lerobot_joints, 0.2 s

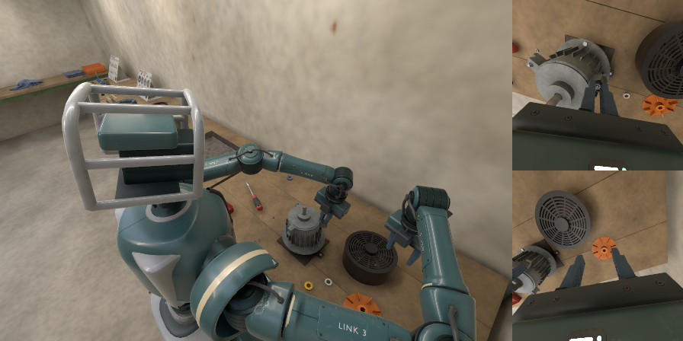R joints 89 63 -81 93 -89 98 -140, 476 -362 253, 0 1 -100, -16 -99 -1, 50. L joints 93 -20 -110 40 -72 90 -120, 485 -106 171, -9 16 -98, 1 -99 -16, 10. Torso joints 442. Base. Camera -29 -423 869, 46 64 -61, 76 -64 -10
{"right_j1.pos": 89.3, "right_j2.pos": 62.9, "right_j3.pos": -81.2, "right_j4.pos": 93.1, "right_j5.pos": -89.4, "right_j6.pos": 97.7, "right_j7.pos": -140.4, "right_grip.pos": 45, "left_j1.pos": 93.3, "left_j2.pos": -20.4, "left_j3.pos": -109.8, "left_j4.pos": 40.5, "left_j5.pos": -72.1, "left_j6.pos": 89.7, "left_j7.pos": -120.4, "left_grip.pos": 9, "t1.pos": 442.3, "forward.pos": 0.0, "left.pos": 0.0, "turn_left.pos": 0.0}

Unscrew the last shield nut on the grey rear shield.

{"right_j1.pos": 89.3, "right_j2.pos": 62.8, "right_j3.pos": -81.2, "right_j4.pos": 93.0, "right_j5.pos": -89.4, "right_j6.pos": 97.7, "right_j7.pos": -140.4, "right_grip.pos": 45, "left_j1.pos": 93.2, "left_j2.pos": -20.4, "left_j3.pos": -109.8, "left_j4.pos": 40.4, "left_j5.pos": -72.2, "left_j6.pos": 89.6, "left_j7.pos": -120.4, "left_grip.pos": 0, "t1.pos": 442.2, "forward.pos": 0.0, "left.pos": 0.1, "turn_left.pos": 0.0}
